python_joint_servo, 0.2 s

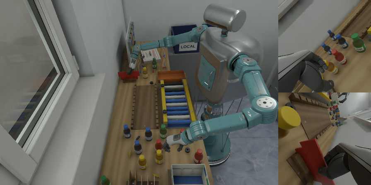R joints 56 46 -44 55 96 -57 -99, 623 -395 79, 48 -12 -87, 25 97 0, 2, tips 15 37 124, 21 54 126, 4 54 125. L joints 96 75 -106 86 103 -39 -18, 518 448 133, 0 0 -100, -92 38 0, 34, tips 15 -22 124, 21 -71 125, 4 -71 125. Torso joints 368. Base. Camera 726 958 1013, -9 -75 -65, -97 21 -9
right.servo_j([0.986, 0.802, -0.760, 0.954, 1.683, -0.990, -1.730])
right.gripper.move(0.002)
right.move_thumb(0.015, 0.037, 0.124)
right.move_index(0.021, 0.054, 0.126)
right.move_middle(0.004, 0.054, 0.125)
left.servo_j([1.682, 1.304, -1.853, 1.498, 1.790, -0.688, -0.315])
left.gripper.move(0.034)
left.move_thumb(0.015, -0.022, 0.124)
left.move_index(0.021, -0.071, 0.125)
left.move_middle(0.004, -0.071, 0.125)
torso.move(0.368)
base.move(0.000, 0.000, 0.000)

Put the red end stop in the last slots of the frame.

right.servo_j([1.043, 0.858, -0.774, 1.050, 1.665, -1.038, -1.619])
right.gripper.move(0.000)
right.move_thumb(0.016, 0.047, 0.121)
right.move_index(0.021, 0.047, 0.123)
right.move_middle(0.004, 0.051, 0.124)
left.servo_j([1.686, 1.307, -1.852, 1.500, 1.789, -0.691, -0.314])
left.move_middle(0.004, -0.070, 0.125)
torso.move(0.366)
